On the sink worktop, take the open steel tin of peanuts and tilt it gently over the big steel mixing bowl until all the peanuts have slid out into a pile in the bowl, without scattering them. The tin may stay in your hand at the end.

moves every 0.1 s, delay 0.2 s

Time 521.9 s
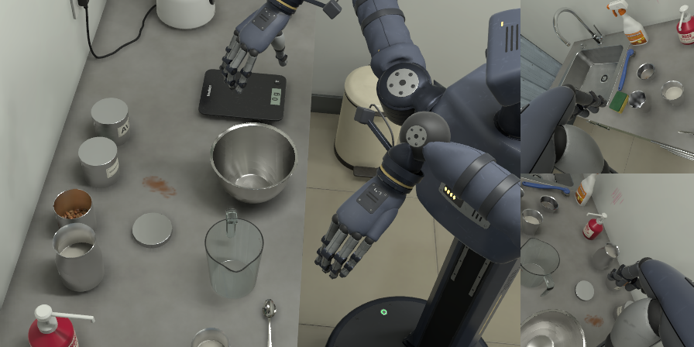C550 R513749520500600500424500435096t515488623i521606624m504606625r487607622l472604602e567737598 L549748422500600500576500565096t515512623i521394624m504394625r487393622l472396602e626708381

hold
R500497500 L500497500
R500490500e500491500 L500490500e500491500
R500483500e500482500 L500483500e500482500
R501480500e501479500 L501480500e500479499
R501484500e501483500 L501484500e500483499
R500491500e500491500 L500491500e500490500
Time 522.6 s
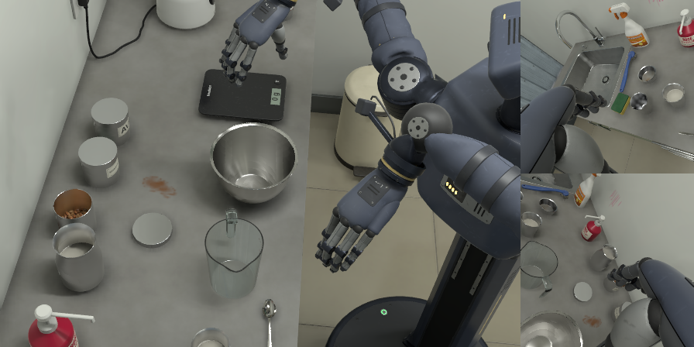C550 R513743520500600500424500435096t515488623i521606624m504606625r487607622l472604602e567733597 L549742422500600500576500565096t515512623i521394624m504394625r487393622l472396602e626704382

L500498500
hold
hold
hold
R498502499499502500500
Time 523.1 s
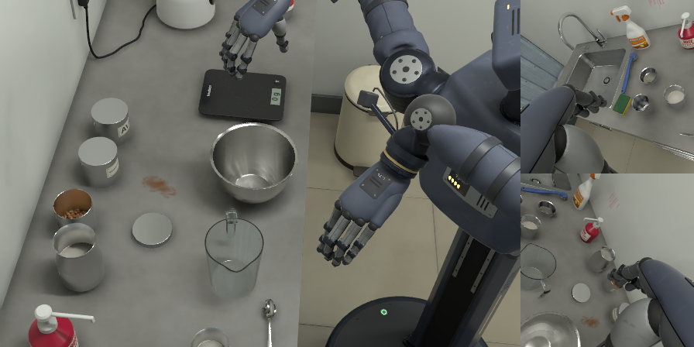C550 R513740520500600500424500436096t515488623i521606624m504606625r487607622l472604602e567729598 L549739422500600500576500565096t515512623i521394624m504394625r487393622l472396602e626699381

R493506498498504501500
R486511497496508501500
R479516496494511501500
R472521495493514502500
R468524495492516503500
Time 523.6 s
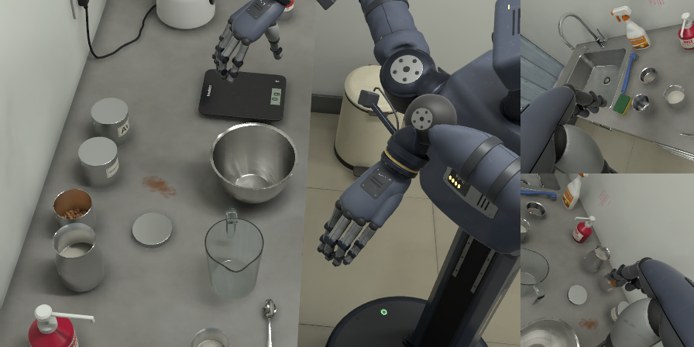C550 R509744519498600495418496443096t515488623i521606624m504606625r487607622l472604602e567729598 L549739422500600500576500565096t515512623i521394624m504394625r487393622l472396602e626699381

R466524494491517503500
R465524493491517502500
R464525492491517502500
R463525492491517503500
R463525493491517503500
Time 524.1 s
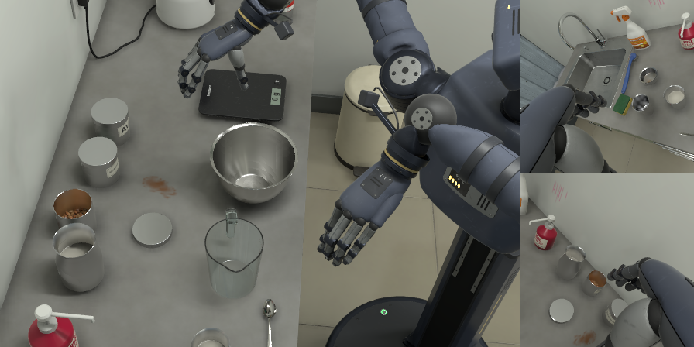C550 R490757516491598481405486471096t515488623i521606624m504606625r487607622l472604602e565728597 L549739422500600500576500565096t515512623i521394624m504394625r487393622l472396602e626699381

R463525493491517503500
R463525492492517503500
R463525492492517503500
R464525492491517502500
R465525492491517502500
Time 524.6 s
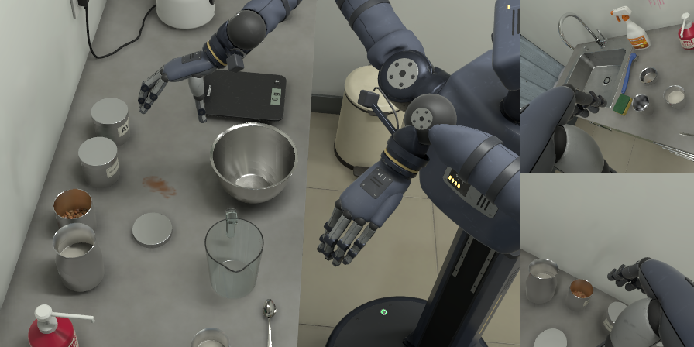C550 R469770511479593470402479505096t515488623i521606624m504606625r487607622l472604602e551732592 L549739422500600500576500565096t515512623i521394624m504394625r487393622l472396602e626699381

R465525492491517503500
R466526493492517503500
R468525493492517503500
R469525492491517502500
R471525492491517502500
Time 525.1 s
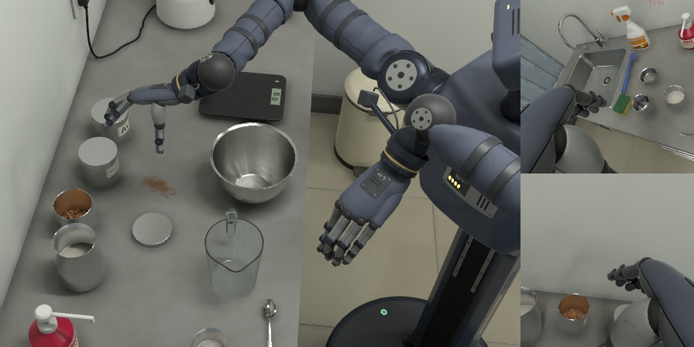C550 R449784507464586464410479539096t515488623i521606624m504606625r487607622l472604602e535746584 L549739422500600500576500565096t515512623i521394624m504394625r487393622l472396602e626699382

R472525493492517503500
R474524494492517503500
R477524494491517502500
R479524494491517502500e487522474
R481524494492516503500e488522472
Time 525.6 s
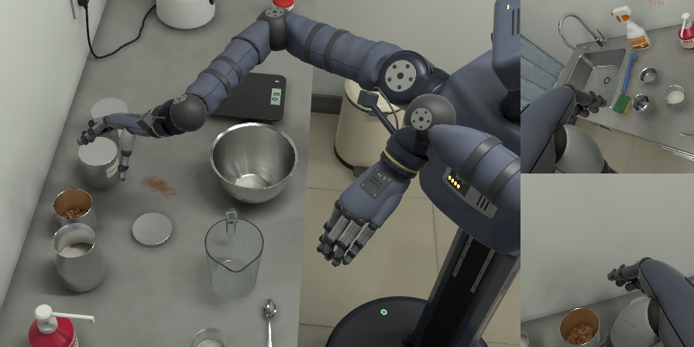C550 R433797504449578464429484568096t515488623i521606624m504606625r487607622l472604602e523763571 L549739422500600500576500565096t515512623i521394624m504394625r487393622l472396602e626699382

R483523495492516503500e491523473
R487525496492516502500e493522474
R490521496492515502500
R493518497493513502500
R496512498495509501500
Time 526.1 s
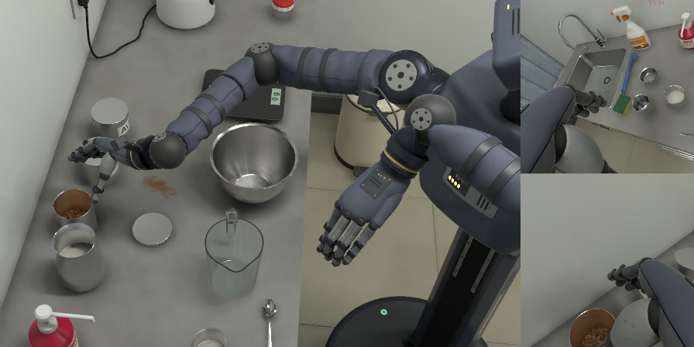C550 R423811501435570470453495588096t515488623i521606624m504606625r487607622l472604602e517776557 L549739422500600500576500565096t515512623i521394624m504394625r487393622l472396602e626699381

R499507499498506501500
R500503500
hold
hold
hold
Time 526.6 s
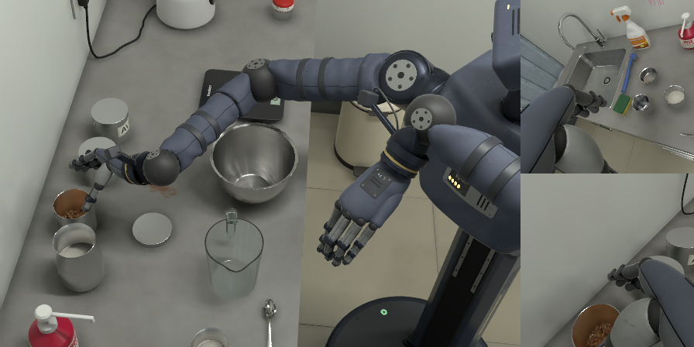C550 R421815501430567474465499594096t515488623i521606624m504606625r487607622l472604602e516781549 L549739422500600500576500565096t515512623i521394624m504394625r487393622l472396602e626699381

R498506500
R497514499499500499500
R495523498
R493529498
R493531498
R494530497
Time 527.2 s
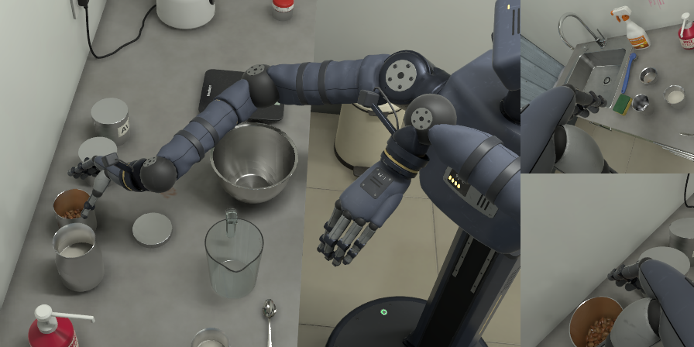C550 R419823500431567474465500594096t515488623i521606624m504606625r487607622l472604602e516784547 L549739422500600500576500565096t515512623i521394624m504394625r487393622l472396602e626699381

R495525498e501507489
R496519499
R498512499
R499507499
R500503499
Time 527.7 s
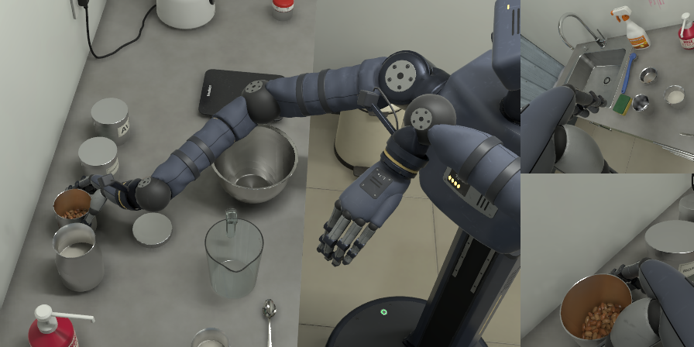C550 R416837499431567474465500594096t515488623i521606624m504606625r487607622l472604602e516789541 L549739422500600500576500565096t515512623i521394624m504394625r487393622l472396602e626699381

hold
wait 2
Rt500505501i500495501m500495500r500495500l500497502
hold
Rt500505501i500494501m500495500r500495500l500497502
Rt500506500i500494500m500495500r500495500l500496502
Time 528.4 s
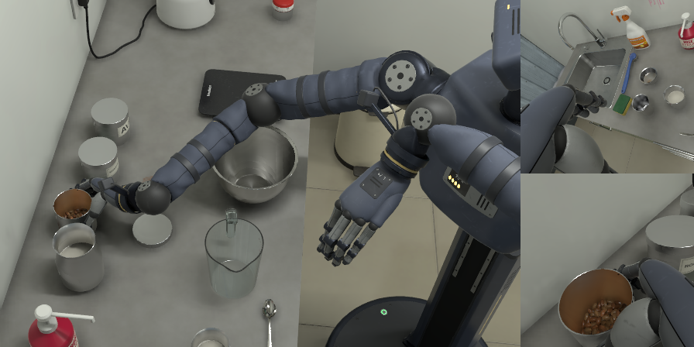C550 R416838499431567474465500594096t515489623i521604625m504605625r487605622l472604603e516790539 L549739422500600500576500565096t515512623i521394624m504394625r487393622l472396602e626699381

Rt500506500m500495500r500495500
Rt500505500i500496500m500495500r500495500l500497501
Rt500505500i500495500m500495500r500495500
Rt500501500i500499500m500495500r500495500
Rm500495500r500495500l501493503
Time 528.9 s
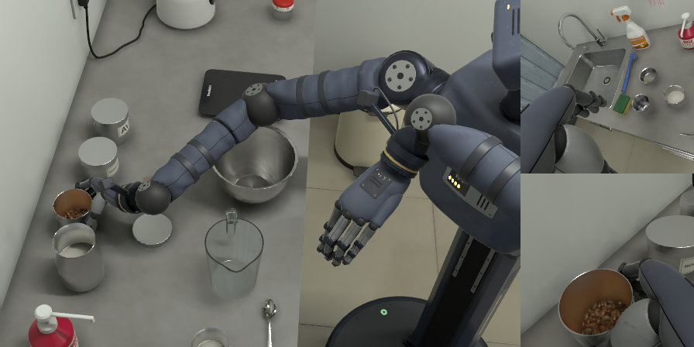C550 R416838499431567474465500594082t515498624i521595625m504596625r488596622l472598606e516790539 L549739422500600500576500565096t515512623i521394624m504394625r487393622l472396602e626699381

Rt500509501i500495501m500499500r500495500
Rt501528500i500486501m500495500
Rt502544495i499479500m500490499
R500497500t503547493i499476499m500488499r500494500
R500491501i499475499m500487499r500493500
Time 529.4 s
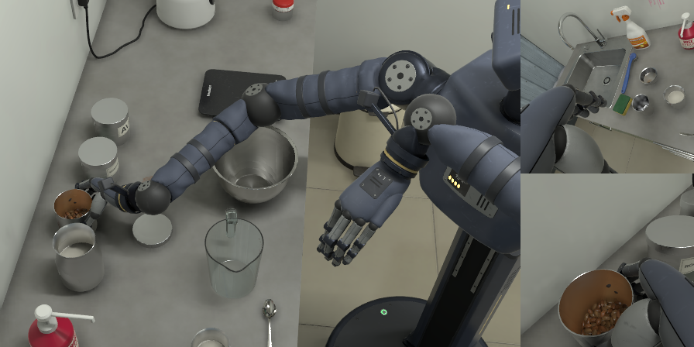C550 R416838499431567474465500594078t515500624i521593626m504593625r488590622l473591609e516790539 L549739422500600500576500565096t515512623i521394624m504394625r487393622l472396602e626699381

R501480501
R503468501t502545492r501493500
R507460501501496500500
R511458503503491500500e500478529
R513464505505486500500
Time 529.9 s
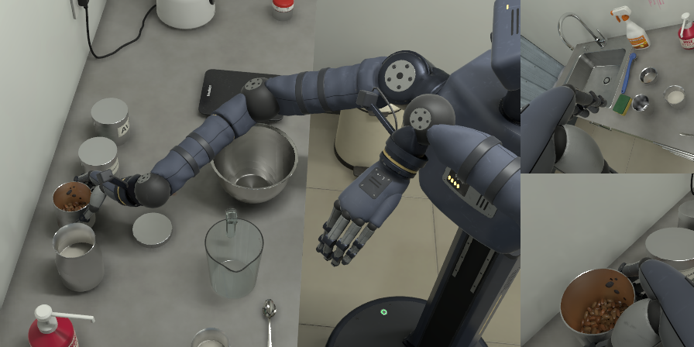C550 R416833499431567474465500594076t516502625i521593625m503593625r487590621l473590609e516787542 L549739422500600500576500565096t515512623i521394624m504394625r487393622l472396602e626699381

R512473505506484500500
R511481504506483500500
R510485503506482500500
R510487503506483500500
R510488503506483501500
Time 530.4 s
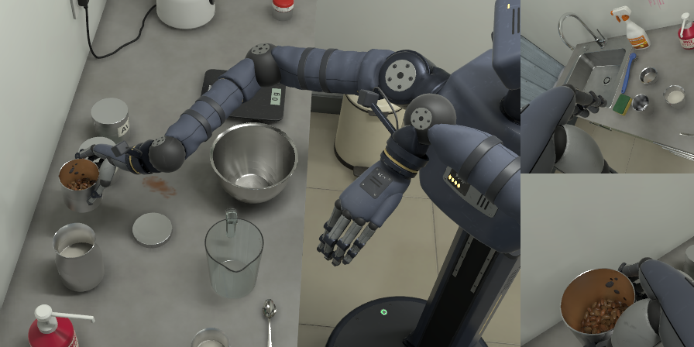C550 R422813501439570464443492582076t516502625i521593625m503594625r487590621l473590609e518776559 L549739422500600500576500565096t515512623i521394624m504394625r487393622l472396602e626699381

R511488504506483502500t501545492m501486499
R512489504506483502500
R512490504506483502500
R513490504506483502500
R514490504507483502500
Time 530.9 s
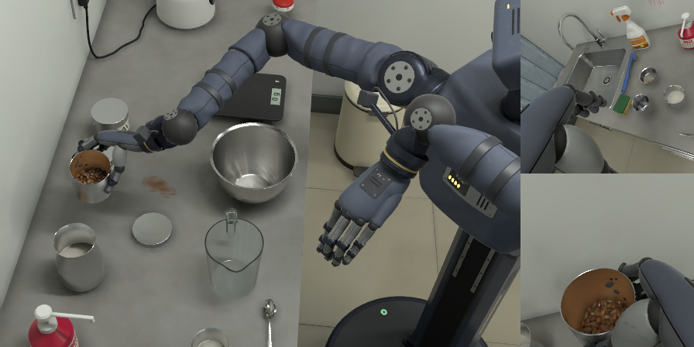C550 R428808502450574455422483560076t516502625i521593625m504593625r487590621l473590609e523766571 L549739422500600500576500565096t515512623i521394624m504394625r487393622l472396602e626699381

R514491504506483503500
R515491504505483503500
R516492505506483503500
R516492505506483504500t500545492
R517493505505483504500
